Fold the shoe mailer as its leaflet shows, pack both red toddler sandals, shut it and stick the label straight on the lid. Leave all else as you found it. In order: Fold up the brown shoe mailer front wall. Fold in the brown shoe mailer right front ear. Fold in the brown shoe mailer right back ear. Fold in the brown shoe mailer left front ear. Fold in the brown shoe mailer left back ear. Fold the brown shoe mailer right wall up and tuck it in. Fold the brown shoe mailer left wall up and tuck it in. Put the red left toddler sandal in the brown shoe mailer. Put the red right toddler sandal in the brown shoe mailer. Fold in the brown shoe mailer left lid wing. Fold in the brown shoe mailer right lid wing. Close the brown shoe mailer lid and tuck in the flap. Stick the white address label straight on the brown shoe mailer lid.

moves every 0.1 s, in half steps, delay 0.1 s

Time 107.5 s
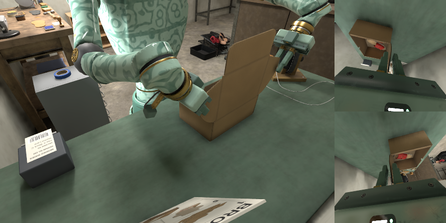C539 R522583354549579537440500580003e442556381 L591583404451579463560500420003e603532495

hold
hold
R502498502500500500500
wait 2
R497500508500512500500 L491498505500490500500
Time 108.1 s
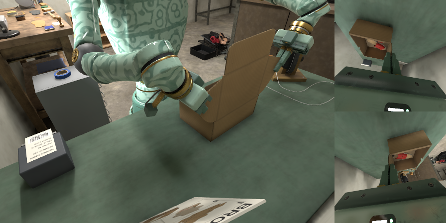C539 R522583354549579537440500580002e442556381 L591583404451579463560500420002e603532495

R492500515500524500500 L484500512500476500500
R487500527498538498500 L478500520498462500500
R486500533496550498500 L473500523498450500500
R489502539498560498500e443554542 L467502524496440500500
